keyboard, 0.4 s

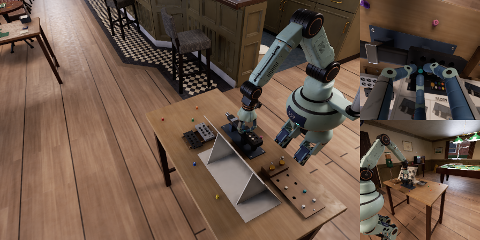R 273 897 881, -1 100 0, 14 0 -99, 18, tips 0 -17 146, 15 8 146, -14 9 147. Base. Camera 1003, -5 67 74, 100 8 0

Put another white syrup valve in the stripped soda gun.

> d5 r30 s21 q4 middle -1 0 0
